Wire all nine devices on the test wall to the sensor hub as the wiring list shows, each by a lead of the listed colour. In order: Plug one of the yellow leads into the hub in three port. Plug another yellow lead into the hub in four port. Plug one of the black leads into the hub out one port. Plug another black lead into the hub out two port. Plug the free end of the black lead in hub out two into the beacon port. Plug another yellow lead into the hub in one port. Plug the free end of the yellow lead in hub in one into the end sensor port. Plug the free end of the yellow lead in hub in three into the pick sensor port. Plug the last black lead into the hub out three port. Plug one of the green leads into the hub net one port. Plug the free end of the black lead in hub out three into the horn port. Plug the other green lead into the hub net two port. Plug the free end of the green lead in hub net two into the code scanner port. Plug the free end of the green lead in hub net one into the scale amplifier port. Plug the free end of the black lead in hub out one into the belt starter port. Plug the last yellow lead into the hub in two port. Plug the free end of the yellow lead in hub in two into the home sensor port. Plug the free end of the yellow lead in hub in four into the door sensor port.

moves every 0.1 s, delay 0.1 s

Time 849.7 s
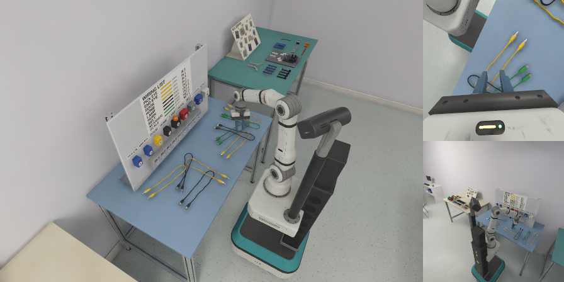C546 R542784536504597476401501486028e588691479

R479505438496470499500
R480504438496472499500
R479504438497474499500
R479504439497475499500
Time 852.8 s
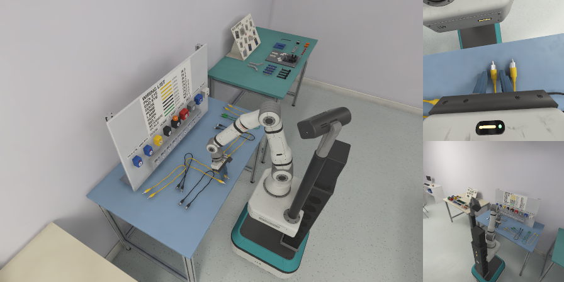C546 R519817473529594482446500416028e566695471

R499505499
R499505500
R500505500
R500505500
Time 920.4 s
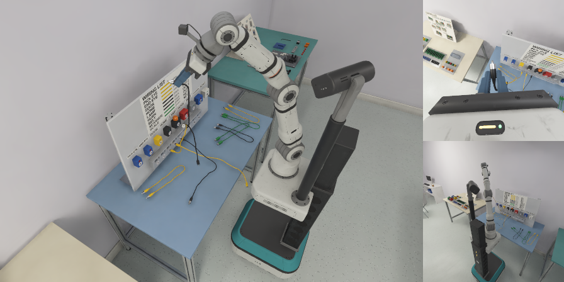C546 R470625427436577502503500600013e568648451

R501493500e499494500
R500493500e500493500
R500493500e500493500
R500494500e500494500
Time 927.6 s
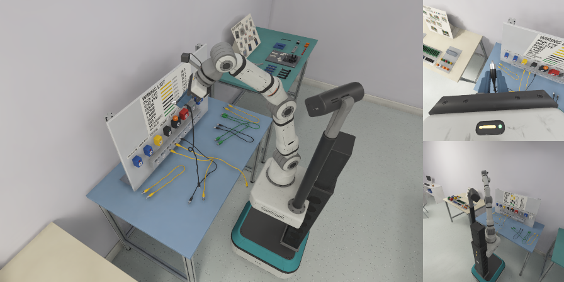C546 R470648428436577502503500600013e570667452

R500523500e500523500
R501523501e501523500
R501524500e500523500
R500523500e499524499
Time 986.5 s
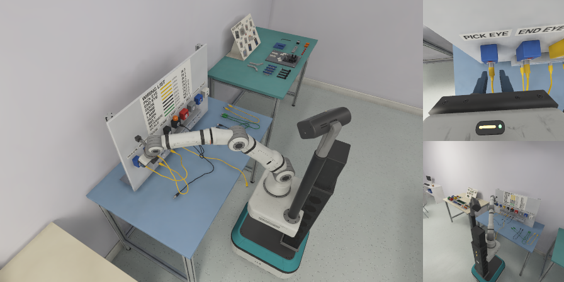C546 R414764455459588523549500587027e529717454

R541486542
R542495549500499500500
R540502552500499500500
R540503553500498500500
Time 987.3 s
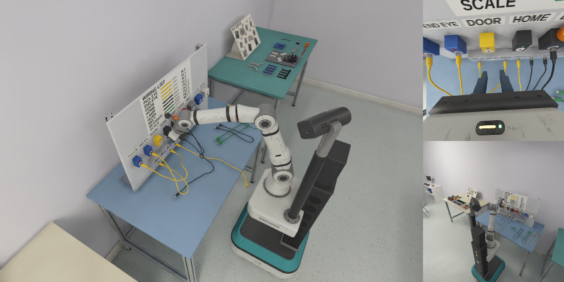C546 R445760493458588521545500589027e560697468

R540505552500498500500
R539507552500498500500
R538511552
R538515551500498499500
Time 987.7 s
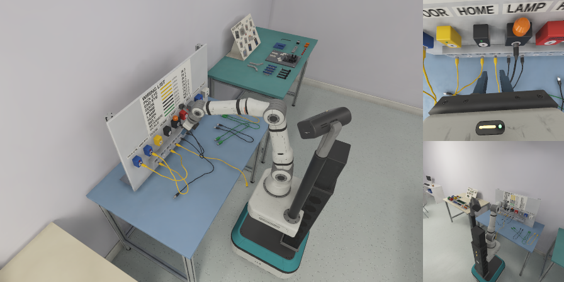C546 R461763514457588519542501591027e572693472

R538519550
R538520550501498500500
R537522549501498500500
R537522549501498500500
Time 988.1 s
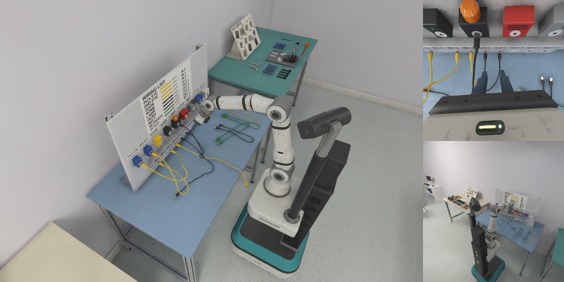C546 R478771537457588518539500592027e578692477

R537523549500498500500
R537522550
R537522550500498500500
R537523549
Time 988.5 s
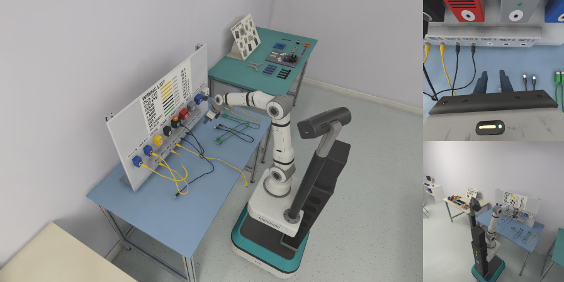C546 R491779554456588517537501593027e579693482

R536527548501498499500
R533532544
R526541535
R519547525500499500500
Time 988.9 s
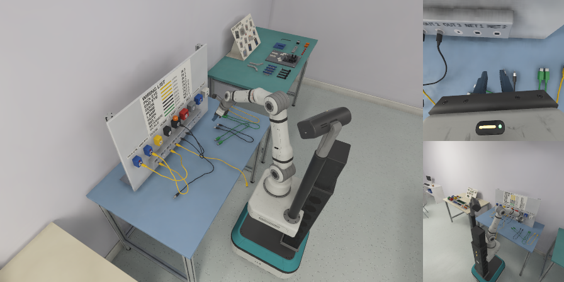C546 R506793574456588516535501594027e577697496

R510543514
R505534506
R501519501
hold
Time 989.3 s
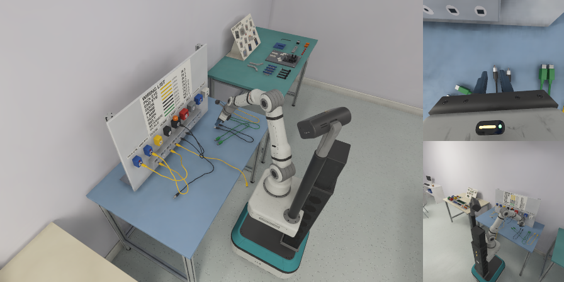C546 R509807577456588515534501594027e574700503

hold
R500500499
hold
hold
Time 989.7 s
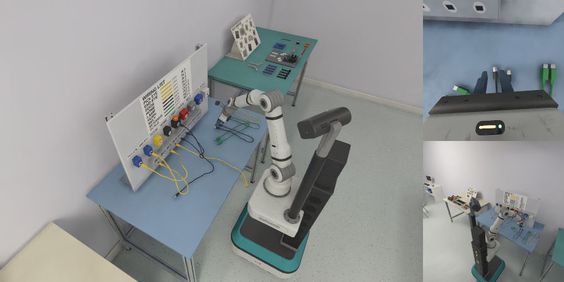C546 R509808578456588516534500594027e573701504

hold
R501509501500499500500
R501518502501498500500
R501522502
R501518501
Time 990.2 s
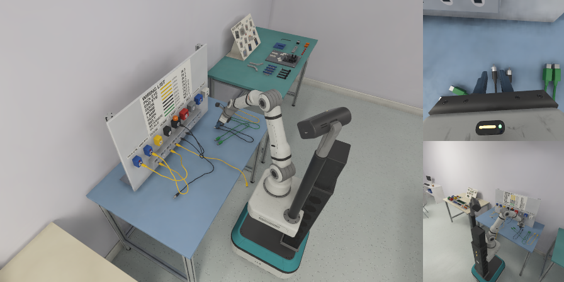C546 R509812578456588515533500595027e573702506

R501514500
R500510501
R500505501
R500502500
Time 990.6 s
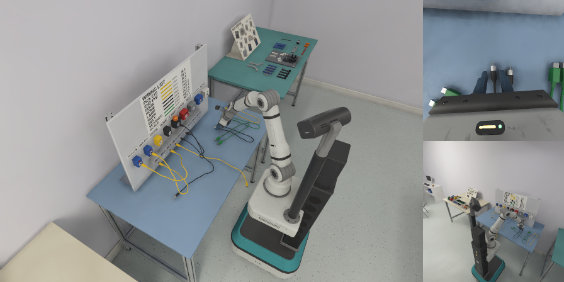C546 R509818578456588516532500595027e571704509

hold
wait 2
R500500500500500500473
hold
hold
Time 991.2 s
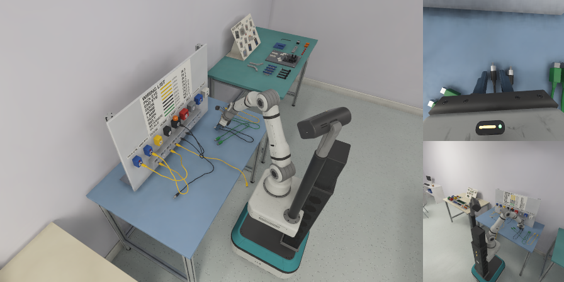C546 R509818578456588516532500595027e571704509

hold
hold
hold
R500494499
R499484499499500500500
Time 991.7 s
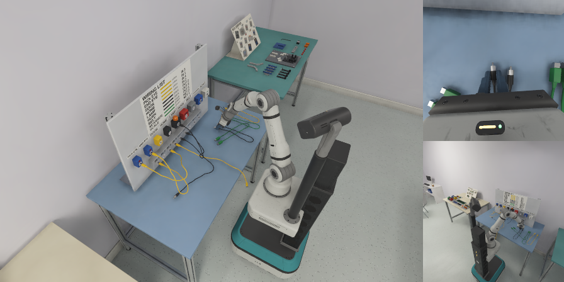C546 R509818578456588516532500595013e571704509

R494471494499501500500
R485461486500503500500
R474460476500505500500
R464465468500506500500
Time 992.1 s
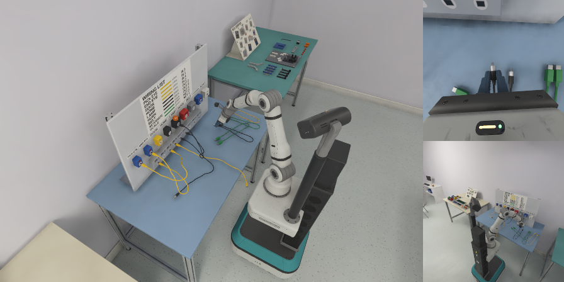C546 R506808576456588516534500594013e573701503

R458474463500507500500
R455478461500508500500
R454485464500507500500
R452494471499506500500
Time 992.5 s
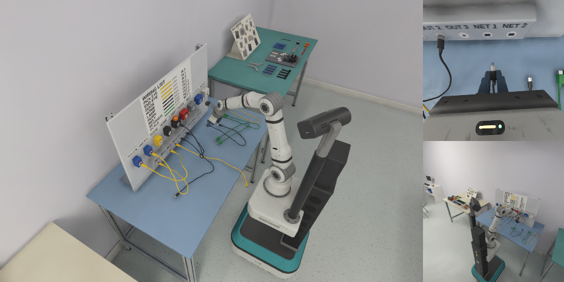C546 R488795560458588521544500590013e570697490

R457505481499504500500
R468511494
R482512501
R492507503
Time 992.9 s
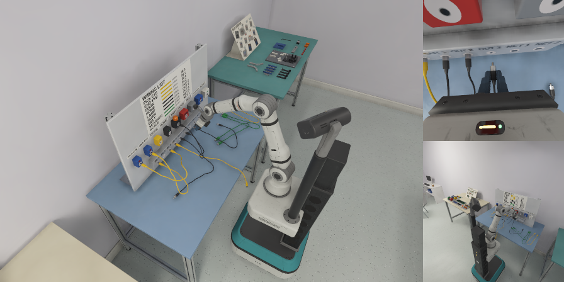C546 R474797554460589522548500588013e563699491

hold
hold
hold
hold
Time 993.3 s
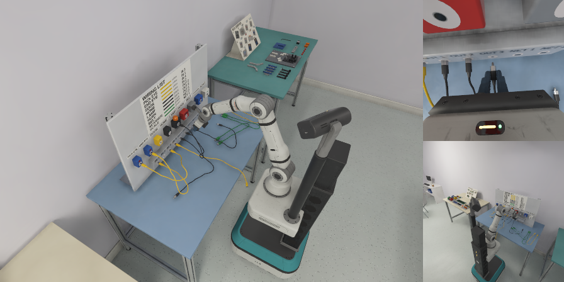C546 R472799554459589522548500588013e561701492

R499500501
R497500502
R495500503500501500500
R495500503
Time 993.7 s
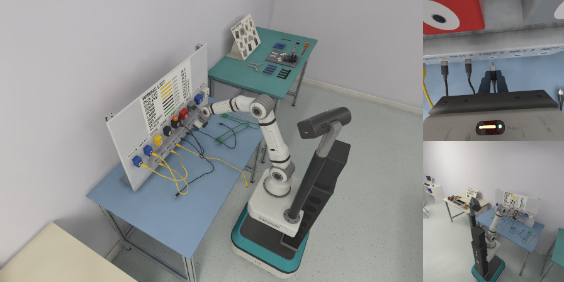C546 R471799555459589522548500588013e560701492

R495500503
R495500503
R495499503
R495499503
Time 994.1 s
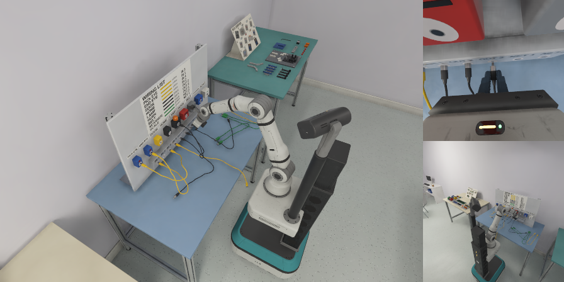C546 R469799556459589523549500587013e559702493

R494500503
R494500503
R493500504
R491500505
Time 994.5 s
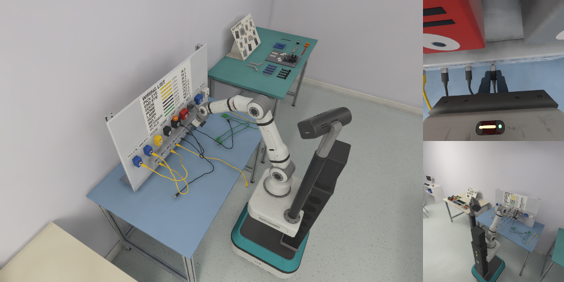C546 R468799557460589522549500587013e557703494

R490500505
R491500505
R499500500501500501500
hold
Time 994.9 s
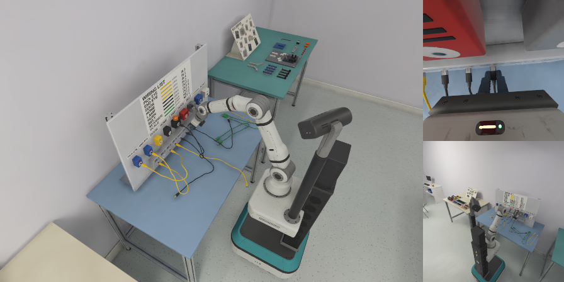C546 R467798557461589522549500587013e556704495

hold
hold
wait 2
R500500500500500501500
R501500499
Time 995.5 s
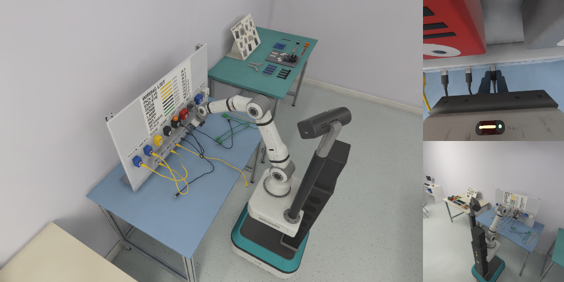C546 R467799557460589523549500587013e557703494

hold
hold
R501500499500500500514
hold
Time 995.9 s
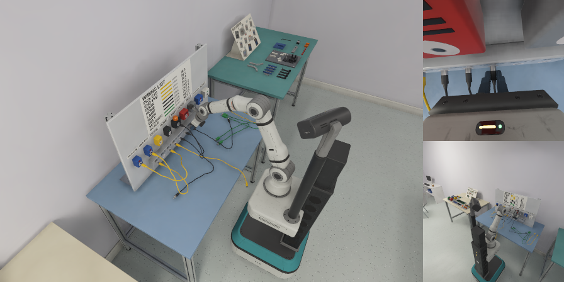C546 R467799557459588523549500587013e557703494

hold
hold
R502498499
R506491497
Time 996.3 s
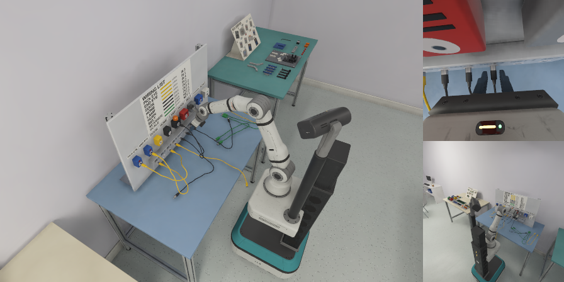C546 R467799557459588523549500587027e557703494

R513483495500499500500
R524481491500494500500
R532484489500488500500
R535492489500482500500
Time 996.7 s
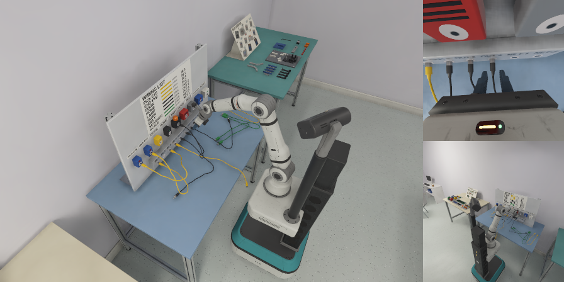C546 R474793554458588521545500590027e563699491

R533499490500478500500
R530505490500475500500
R530507490500472500500
R532509490500468499500
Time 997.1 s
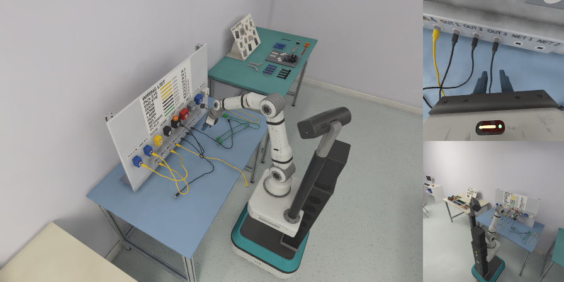C546 R487793550453588507515500599027e572696489

R534510490500466499500
R535511489500465500500
R537512489500465500500
R538517489500465500500
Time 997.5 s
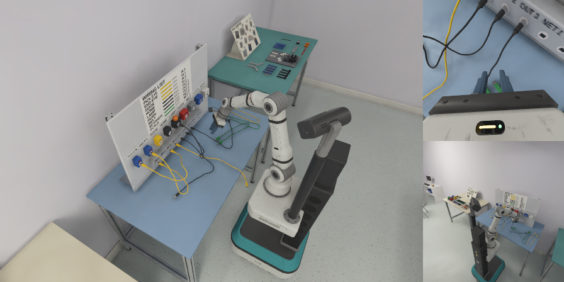C546 R502797545456588483464500593027e576696492

R537521490500468500500
R527524493500478500500
R516522496500488499500
R507515498500495499500
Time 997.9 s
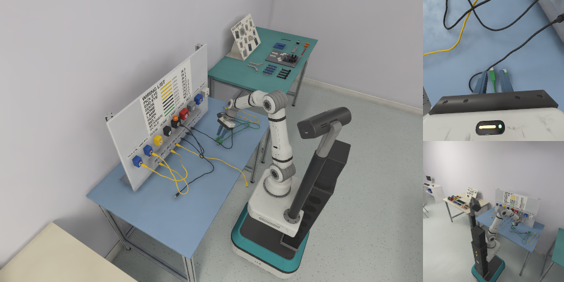C546 R513805543463588470437500578027e576697497

R502506499
R501501500
hold
hold
R500509500501498499500
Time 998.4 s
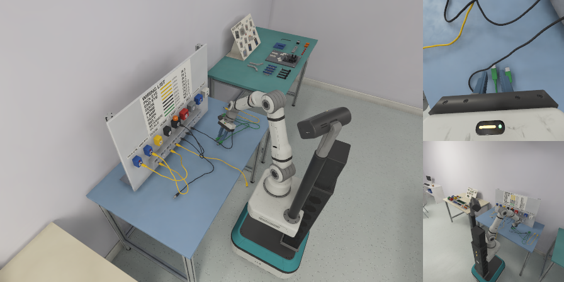C546 R514808542465588469435500576027e575698499

R500518501502497498500
R500522501502497498500
R501518501501498498500
R501514500501499499500
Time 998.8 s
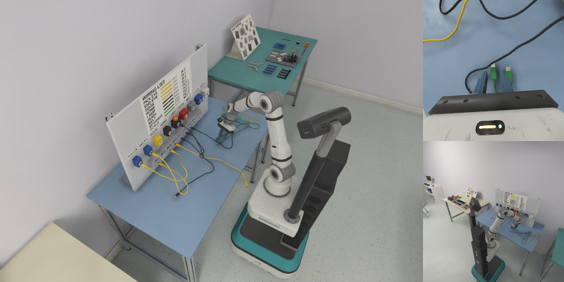C546 R514813543467590470432500574027e573700501

R500511500
R500506499
hold
R500500500
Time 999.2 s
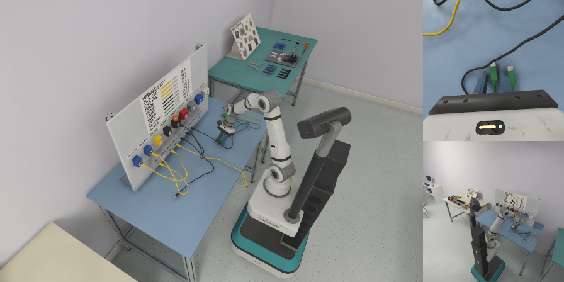C546 R515818543468590470432500573027e571701503

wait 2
R500500501500500500473
hold
R500500500
hold
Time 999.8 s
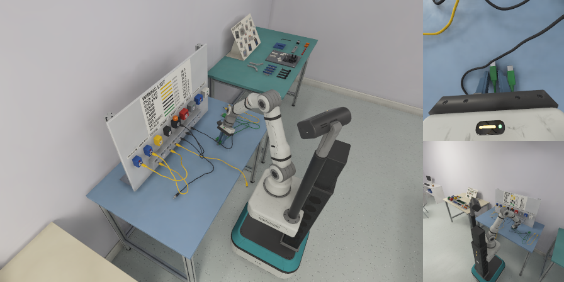C546 R515818543468590470432500573015e571701504

hold
hold
R503498503
R509494508
R513483512
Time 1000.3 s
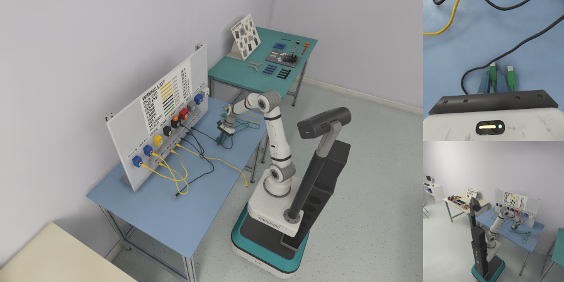C546 R515818543468590470432500573014e571701503

R513469512
R511456513500503499500
R509449515501508498500
R510447520502514498500
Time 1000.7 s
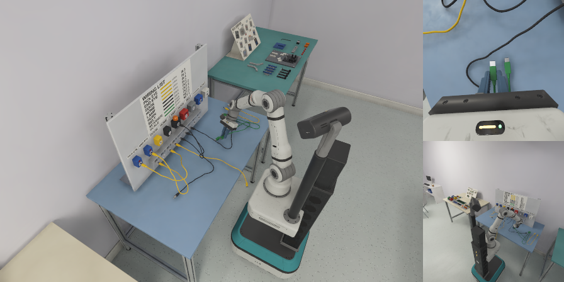C546 R520807548468590471433500574014e576698500

R512447525502519497500
R515448531502522496500
R517449535502525496500
R518451537502527496500
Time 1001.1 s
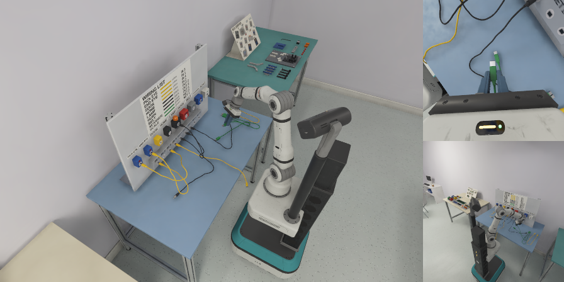C546 R524786557466592481452500588014e583694492

R518451538501528497500
R517452538500529498500
R517450537500531499500
R516448533500531499500
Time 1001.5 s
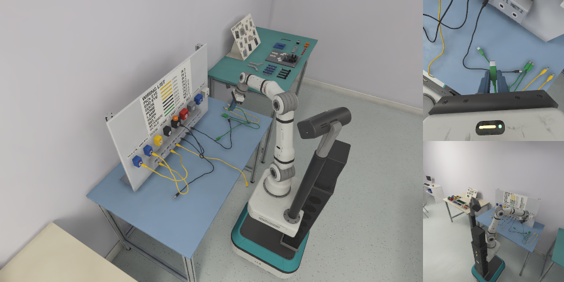C546 R531766573465594496489500599014e587693490

R515445530500531499500
R512443526500531500500
R511441522500530500500
R509441517500528500500
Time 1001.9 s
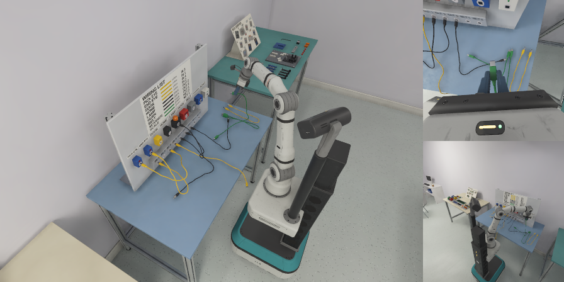C546 R538741586468594512537500593014e588693491

R507442514500526500500
R505445511501523501500
R505449509502520502500
R504454508504516504500
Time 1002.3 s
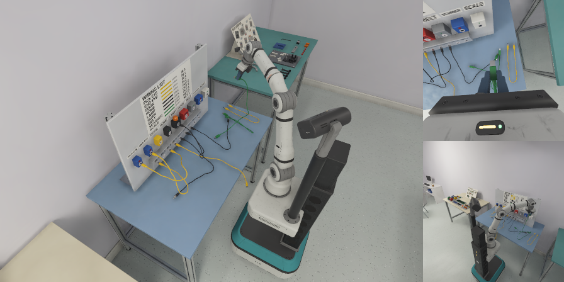C546 R541718591473594523566500575014e586695496

R502457509506513506500
R501459508509509507500
R501461508510506508500
R501463508510504508500
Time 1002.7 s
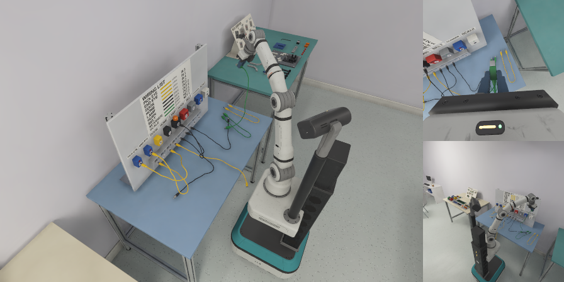C546 R542703594472590534577500564014e586696497

R502464507509502507500
R501469507508501506500
R501475505506500504500
R500484503504500503500
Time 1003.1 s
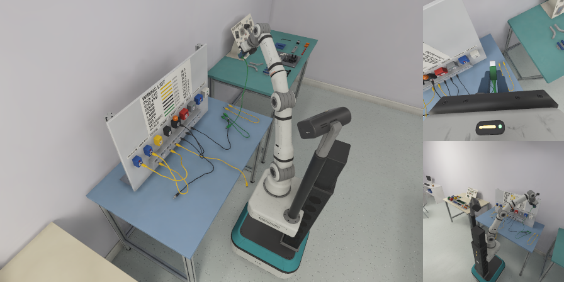C546 R542689597465582546579500561014e586696499

R500492501
hold
hold
hold
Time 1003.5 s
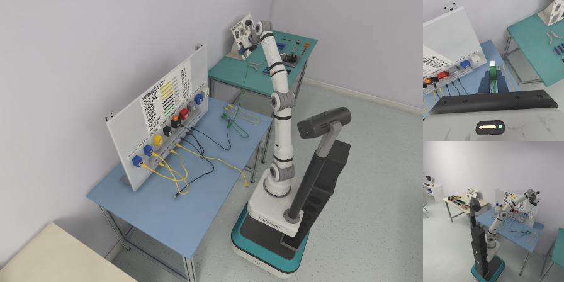C546 R542685598463579549579500561014e586696500

R500500500
R501499500
R504493500501500501500
R507485501503500502500
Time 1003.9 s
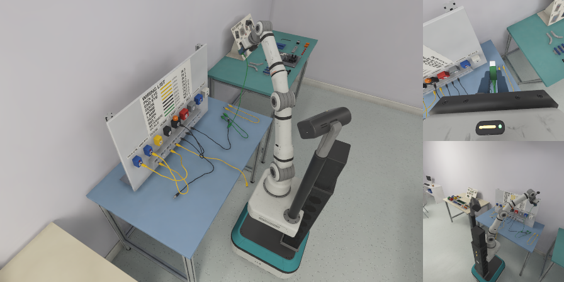C546 R542685598463579549579500561014e586696500

R510479501504500503500
R510478501504500503500
R511478501504500503500
R510477500504500503500
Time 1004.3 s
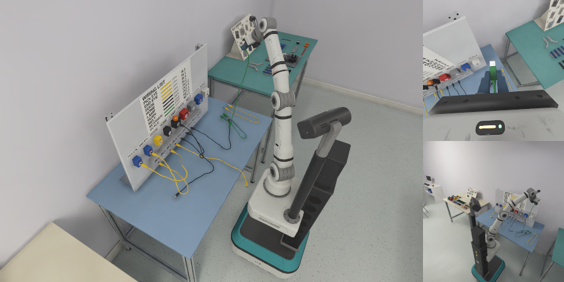C546 R546678598460575552579500561014e587697502

R510478500504500503500
R509482501504500503500
R505489501
R503495500
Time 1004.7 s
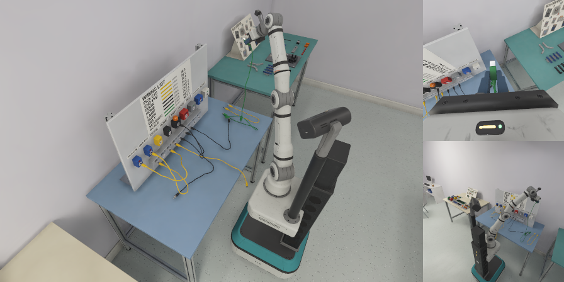C546 R550669599457571556579500561014e588699507

hold
R500500499
hold
hold
